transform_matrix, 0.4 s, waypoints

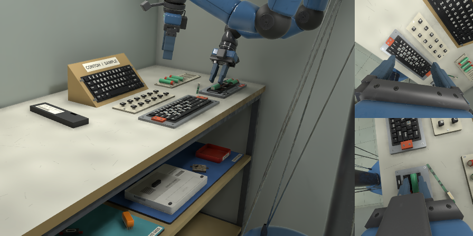R 426 -203 54, 7 56 -82, 99 -13 0, 26. L 502 132 205, 12 -4 -99, 43 -90 9, 94. Base. Camera -15 1369 443, 33 -89 -32, -93 -37 7
right matrix: 0.103 0.992 0.075 0.426 0.816 -0.127 0.564 -0.203 0.569 0.003 -0.823 0.054; gripper: 0.026
left matrix: 0.894 0.432 0.117 0.502 0.439 -0.898 -0.039 0.132 0.088 0.086 -0.992 0.205; gripper: 0.094
base: 0.000 0.000 0.000

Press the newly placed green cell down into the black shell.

right matrix: 0.103 0.992 0.074 0.444 0.816 -0.127 0.564 -0.204 0.569 0.003 -0.822 0.054
left matrix: 0.894 0.432 0.117 0.502 0.439 -0.898 -0.039 0.132 0.088 0.087 -0.992 0.205
